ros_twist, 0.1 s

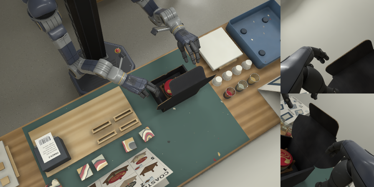R 573 35 157, 47 36 -81, 64 49 59, 76, tips 15 2 124, 23 92 126, 6 92 125, -9 40 66, -21 39 59. L 564 246 257, 84 -6 -54, -54 5 -84, 76, tips 15 -1 125, 24 -93 125, 6 -92 125, -10 -40 66, -21 -39 59. Base. Camera 888 -237 1211, -29 21 -93, 51 86 3

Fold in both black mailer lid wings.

right_twist: {linear: {x: 0.144, y: -0.095, z: 0.082}, angular: {x: 0.14, y: -0.20, z: -0.53}}
right_gripper: {position: 0.076}
right_thumb: {thumb_x: 0.000, thumb_y: 0.000, thumb_z: 0.000}
right_index: {index_x: 0.000, index_y: 0.000, index_z: 0.000}
right_middle: {middle_x: 0.000, middle_y: 0.000, middle_z: 0.000}
right_ring: {ring_x: 0.000, ring_y: 0.000, ring_z: 0.000}
right_little: {little_x: 0.000, little_y: 0.000, little_z: 0.000}
left_twist: {linear: {x: -0.015, y: 0.198, z: -0.105}, angular: {x: 0.01, y: 0.30, z: -0.44}}
left_gripper: {position: 0.076}
left_thumb: {thumb_x: 0.000, thumb_y: 0.000, thumb_z: 0.000}
left_index: {index_x: 0.000, index_y: 0.000, index_z: 0.000}
left_middle: {middle_x: 0.000, middle_y: 0.000, middle_z: 0.000}
left_ring: {ring_x: 0.000, ring_y: 0.000, ring_z: 0.000}
left_little: {little_x: 0.000, little_y: 0.000, little_z: 0.000}
cmd_vel: {linear: {x: 0.000, y: 0.000}, angular: {z: 0.00}}
